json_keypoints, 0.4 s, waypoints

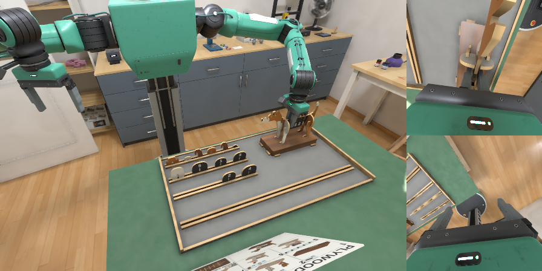R 427 -348 391, -1 0 -100, -39 -92 0, 110. L 462 484 134, 0 0 -100, -100 0 0, 14. Base. Camera 1040 -106 687, -74 23 -64, 32 95 -3
{"right": {"points": [427.6, -347.7, 510.7, 452.1, -287.9, 390.5, 401.6, -407.7, 390.9]}, "left": {"points": [461.9, 484.0, 254.2, 445.6, 483.9, 134.2, 479.2, 484.0, 134.3]}, "base": [0.0, 0.0, 0.000]}

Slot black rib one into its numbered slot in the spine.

{"right": {"points": [427.4, -347.9, 510.8, 451.9, -287.9, 390.7, 401.4, -407.7, 390.9]}, "left": {"points": [461.0, 483.8, 286.2, 444.7, 483.6, 166.1, 478.4, 483.7, 166.3]}}
